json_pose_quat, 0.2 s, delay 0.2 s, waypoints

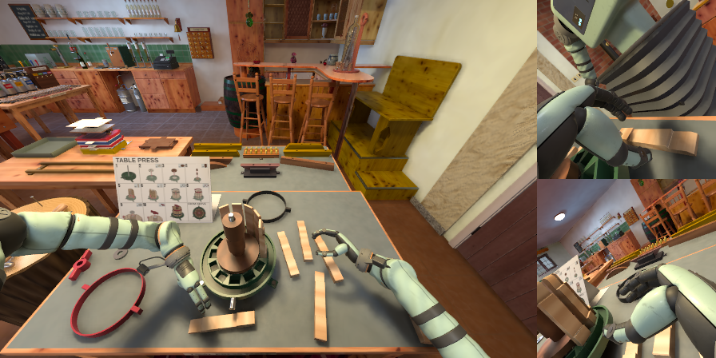R 432 -151 137, 1 99 -17, 100 -1 2, 43, tips 13 12 104, 20 67 105, 5 66 105. L 298 185 78, -35 -27 -90, 54 72 -43, 50, tips 13 -8 104, 20 -71 105, 6 -71 105. Base. Head 0 32. Camera 123 0 631, 79 0 -62, 0 -100 0
{"right": {"position": [0.432, -0.151, 0.137], "rotation": [0.449, -0.537, -0.544, -0.464], "gripper": 0.043, "thumb": [0.013, 0.012, 0.104], "index": [0.020, 0.067, 0.105], "middle": [0.005, 0.066, 0.105]}, "left": {"position": [0.298, 0.185, 0.078], "rotation": [0.126, -0.320, -0.920, 0.188], "gripper": 0.050, "thumb": [0.013, -0.008, 0.104], "index": [0.020, -0.071, 0.105], "middle": [0.006, -0.071, 0.105]}, "base": [0.000, 0.000, 0.000], "head": [-0.002, 0.560]}

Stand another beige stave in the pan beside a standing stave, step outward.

{"right": {"position": [0.427, -0.196, 0.137], "rotation": [0.448, -0.537, -0.544, -0.464], "thumb": [0.013, 0.012, 0.105], "index": [0.021, 0.068, 0.105], "middle": [0.005, 0.067, 0.105]}, "left": {"position": [0.278, 0.161, 0.063], "rotation": [0.025, -0.501, -0.854, 0.136], "index": [0.020, -0.070, 0.105], "middle": [0.006, -0.070, 0.105]}, "head": [-0.005, 0.560]}
